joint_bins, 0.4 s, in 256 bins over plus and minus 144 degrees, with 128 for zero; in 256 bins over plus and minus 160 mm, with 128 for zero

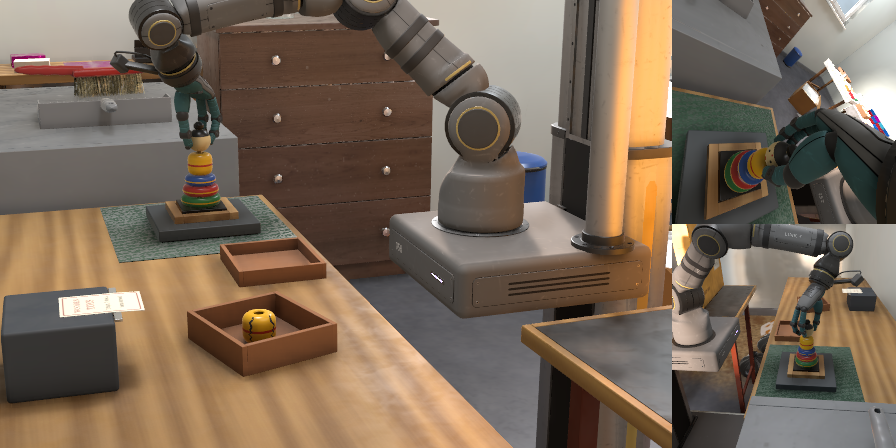R joints 34 38 39 71 -48 107 138, 469 -162 141, 0 0 -100, -71 -70 0, 31, tips 13 18 104, 21 60 105, 5 63 105. Torso joints 450. Base. Camera 727 1408 449, -28 -92 -27, -96 29 0

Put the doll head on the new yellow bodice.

140 111 134 151 125 99 99 137 128 122 128 128 135 128 128 132 128 128 128 128 128
